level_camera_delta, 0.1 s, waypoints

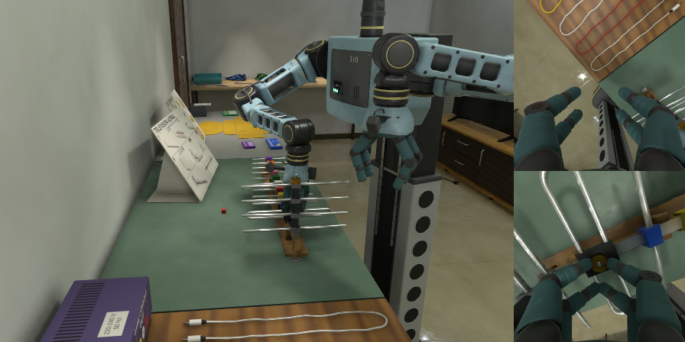R 104 490 1095, -1 100 1, 33 -1 95, 17, tips 19 -16 130, 19 17 131, -19 5 126, -19 -5 126. L 232 268 738, 0 100 0, -82 0 57, 50, tips 19 33 131, 19 -33 131, -19 -33 131, -19 33 131. Base. Camera 579, 0 33 94, 100 1 0

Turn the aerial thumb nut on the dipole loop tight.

R489500488500601501486t500518492i500471485m500484491r500516491 L500500501500500500499t500501501i500500500m500500500r500500500 B500500500
